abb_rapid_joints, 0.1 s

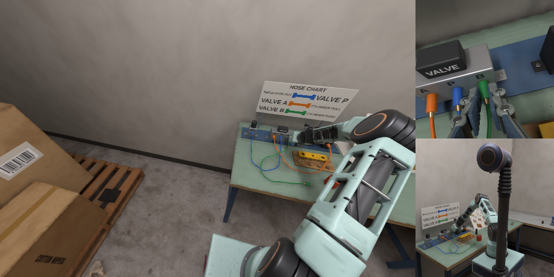R joints 34 60 20 82 -130 -3 -79, 757 -207 66, 68 0 -74, 1 -100 0, 14. Torso joints 427. Base. Head 14 45. Camera 0 155 716, 69 17 -70, 25 -97 0
MoveAbsJ [34.2,59.5,20.3,81.8,-130.4,-3.1,-79.1], vmax, fine, tool0;
g_MoveTo 14.0;
Set_torso [427.1];
Set_base [0.0,0.0,0.0];
Set_head [14.2,44.7];

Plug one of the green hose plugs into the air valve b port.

MoveAbsJ [34.3,59.4,20.2,81.9,-130.4,-3.3,-79.1], vmax, fine, tool0;
g_MoveTo 9.1;
Set_base [-0.1,0.0,0.0];
Set_head [14.1,44.7];
